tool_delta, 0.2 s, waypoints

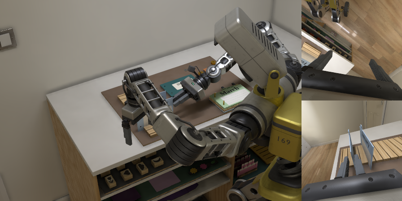R 44 1079 1464, -83 35 -44, -47 0 88, 17. L -82 927 1103, 0 100 0, -60 0 -80, 110. Base. Camera 1172, -3 59 81, 100 5 0

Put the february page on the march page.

R500500509500500500500 L500500500 B500500500
